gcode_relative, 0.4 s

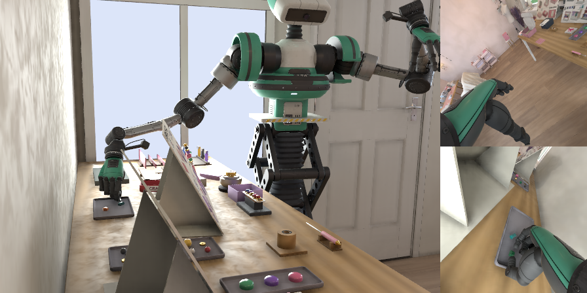R 270 -691 7, 0 0 -100, 100 -9 0, 9, tips 17 30 107, 18 64 108, 6 43 74, -10 40 66, -21 39 60. L 434 275 439, 0 0 -100, -100 0 0, 96, tips 15 12 123, 21 -106 124, 4 -106 125, -13 -107 122, -28 -104 102. Base. Camera 1620 -643 391, -97 21 -15, 21 98 1

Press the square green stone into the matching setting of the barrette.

T1 G91 G1 X0.2 Y0.0 Z-3.3 A0.0 B0.0 C0.5 S9.1
